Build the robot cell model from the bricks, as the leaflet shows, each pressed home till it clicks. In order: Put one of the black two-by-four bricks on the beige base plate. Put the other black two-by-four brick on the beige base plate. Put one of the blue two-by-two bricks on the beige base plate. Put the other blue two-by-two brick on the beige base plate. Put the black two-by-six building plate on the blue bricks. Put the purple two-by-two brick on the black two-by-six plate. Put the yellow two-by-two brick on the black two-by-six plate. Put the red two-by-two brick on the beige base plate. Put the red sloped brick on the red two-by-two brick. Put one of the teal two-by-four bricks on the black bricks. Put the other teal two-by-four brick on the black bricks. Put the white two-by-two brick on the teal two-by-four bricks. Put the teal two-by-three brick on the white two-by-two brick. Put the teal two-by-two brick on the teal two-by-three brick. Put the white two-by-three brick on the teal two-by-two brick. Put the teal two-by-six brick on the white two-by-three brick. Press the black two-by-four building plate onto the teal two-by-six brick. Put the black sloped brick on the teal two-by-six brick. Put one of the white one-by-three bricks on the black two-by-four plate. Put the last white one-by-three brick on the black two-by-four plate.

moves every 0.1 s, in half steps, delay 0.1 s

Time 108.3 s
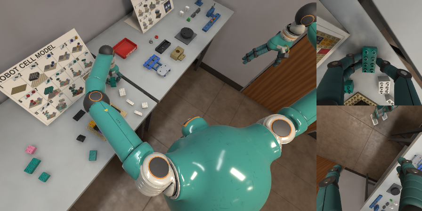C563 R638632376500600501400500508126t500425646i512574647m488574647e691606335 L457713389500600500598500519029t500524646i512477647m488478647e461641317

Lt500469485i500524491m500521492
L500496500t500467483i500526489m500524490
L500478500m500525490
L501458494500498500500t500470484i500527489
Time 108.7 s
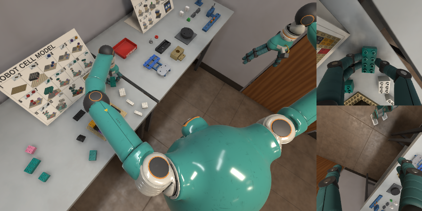C563 R638632376500600500400500508126t500425646i512574647m488574647e691606335 L457711389500600500598500519025t500520644i512478646m488478646e461640316

L506448466500484500500
L512452431500468500500
L518470404500456498500
L521488388500448498500e435468407
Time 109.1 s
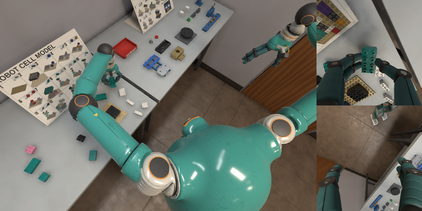C563 R638632376500600501400500508126t500425646i512574647m488574647e691606335 L459702376500600501592500539025t500520644i512478646m488478646e449633303

L523498380498444498500e444470405
L524498376498442498500e454472405
L522502384498448500500
L519498398498452498500
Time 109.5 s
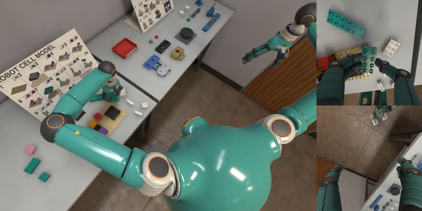C563 R638632376500600501400500508126t500425646i512574647m488574647e691606335 L465701351499600501569500573025t500520644i512478646m488478646e439626283

L515500424497464497500
L509500453498478500500
L505502477498488500500
hold
